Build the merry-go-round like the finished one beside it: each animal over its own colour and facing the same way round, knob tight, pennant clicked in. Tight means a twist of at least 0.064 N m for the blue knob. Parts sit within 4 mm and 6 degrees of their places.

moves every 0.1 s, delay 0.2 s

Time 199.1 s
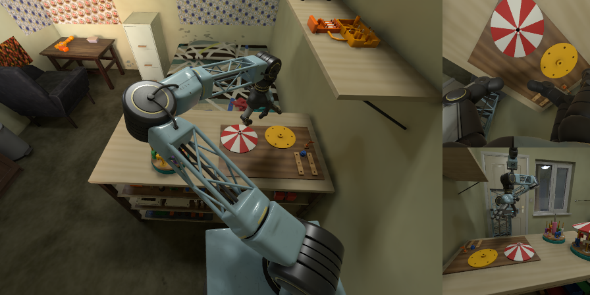C552 R546664420501600500584499554041t500465659i530625657m500529659r470625657e461580342

R551527527501504500500t500501499i500501499m500504501e538520544
R549531527501504500500e538524541
R547534526501504500500i500501499e539525538
R543539525501503500500i500504496e537526533
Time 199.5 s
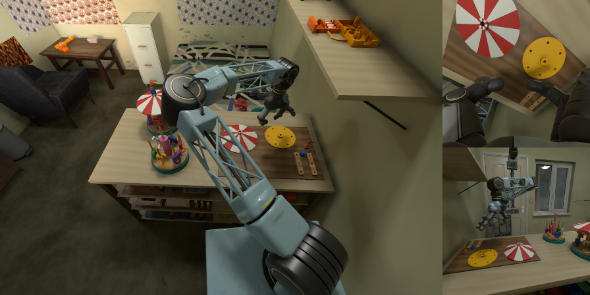C552 R568677431500600500587500549042t500466658i530622660m500531660r470624657e477589362

R539543522501502499500e536528530
R532545518r500500501e529530524
R523545514501501500500i500503497e523527518
R514540509r500500501e515524512
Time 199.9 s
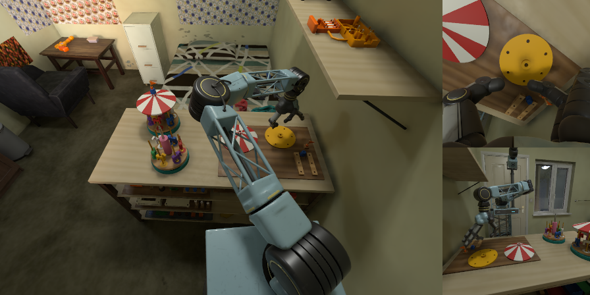C552 R585695440500600499589500546041t500466658i530622659m500531660r470625656e493600375

R507533505i500503497e507521507
R501523502
R500514501r500501499
R500507500i500503497r500502498
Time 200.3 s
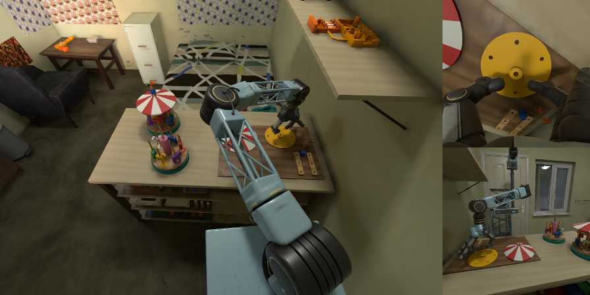C552 R589709443500600500589500546041t500466658i530621660m500531660r470623658e498609379

R500504500
hold
Ri500503497
hold
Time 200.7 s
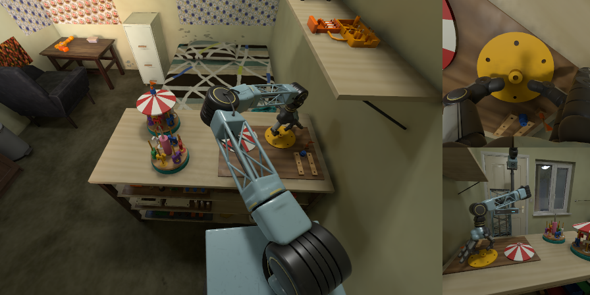C552 R589712443500600500589500546041t500466658i530620661m500531660r470623659e498610380

hold
R501507499i500503497
R501514498500500499500
R501517498i500506495
R500516499i500507494e499512501
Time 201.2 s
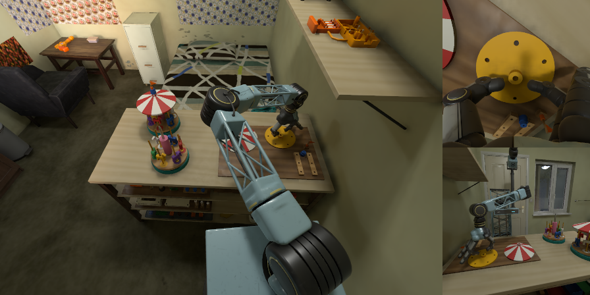C552 R589715443500600500589499546041t500466658i530618663m500531660r470623659e498611380

R501512500i500507493
R500508500t500503500i500503497m500499501r500502498
Rt500506500m500495501
Rm500495500
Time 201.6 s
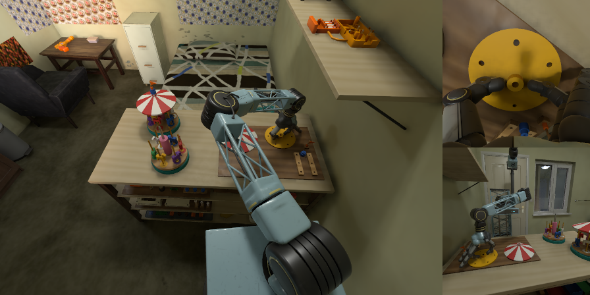C552 R589720443501600500589499546041t500467658i530622659m500531660r470623659e498615380

Rm500495500
Rt500503500m500495500
Rm500495500
Rt500503500m500495500
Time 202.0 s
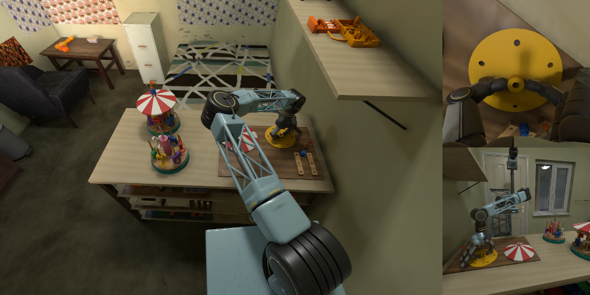C552 R589720443501600500589499546030t500472658i530621660m500525660r470622660e498615380

Rt500503500m500500499
Rt500502498m500494497r500502498
Rt500509495i500499500m500483491r500499501
Rt500515492i500496503m500472484r500496503
Rt500517491i500493505m500471483r500493506
R500498500t500518491i500495504m500471483r500492506
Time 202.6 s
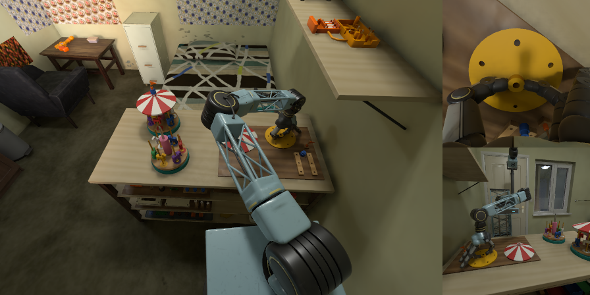C552 R589720443501600500589499546024t500474657i530619662m500522659r470621661e498615380

R500490500i500497502r500492506
R498480500i500499501r500492505
R490467498r500493505e488481492
R480458495i500497502r500494504e478478486
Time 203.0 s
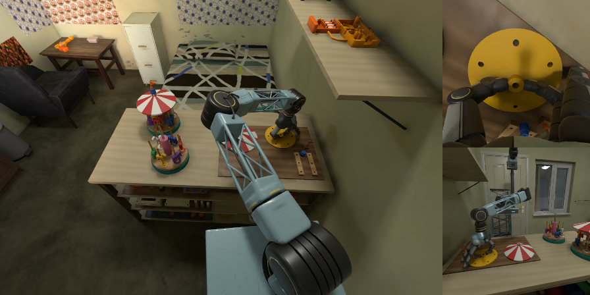C552 R589718443501600500589499546023t500475657i530610669m500521660r470612668e498612380

R466457492i500498501r500495503e469475480
R457460490r500499500e464474475
R450465488i500498501r500499500e460478471
R447470487i500496502r500498501e460480468
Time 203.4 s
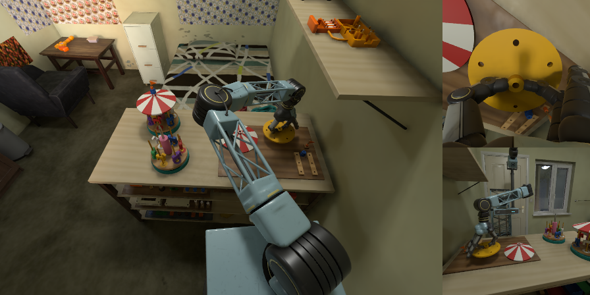C552 R579701440501600501589499545023t500475657i530607671m500521660r470604673e486602372

R444474487499499500500r500495502e461481466
R443477487i500496502e461485464
R442479487499497500500i500496502r500496502e463487463
R442480486499495500500i500496502r500495502e466486462
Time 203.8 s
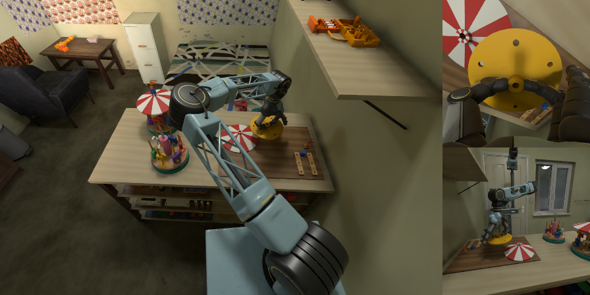C552 R556688434501600501589498546023t500475657i530603673m500521660r470601674e468594357

R443480486500494501500i500496502e469486461
R443479487500493501500e472487461
R443480487499493500500i500497501e474489461
R442480486499493500500e477488461
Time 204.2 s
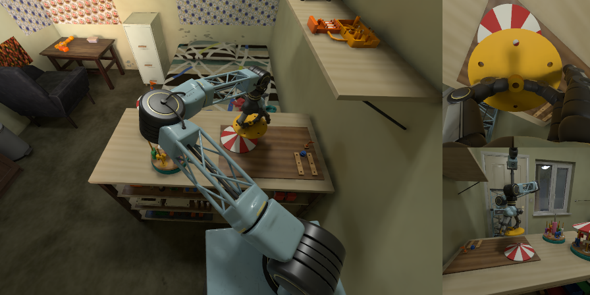C552 R532680428501600502585498552023t500475657i530599675m500521660r470597675e455589340

R443480486499493501500i500497501m500471482e479488461
R444480486499492501500e482488462
R443480487500492501500e484490463
R443480487500493500500e485492463
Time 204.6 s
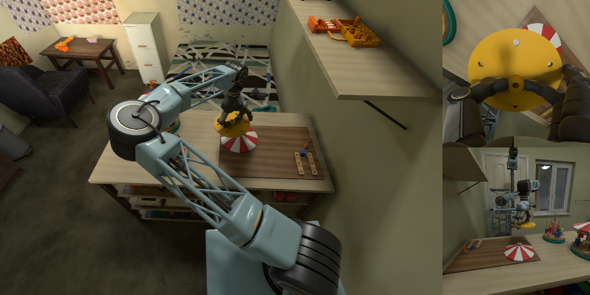C552 R507671422501600501579498561023t500475657i530597675m500521660r470597675e445584323

R443480486499494500500e487493465
R443480487499494501500e489494468
R443480487500496501500e491494469
R444480487500498500500e492495471
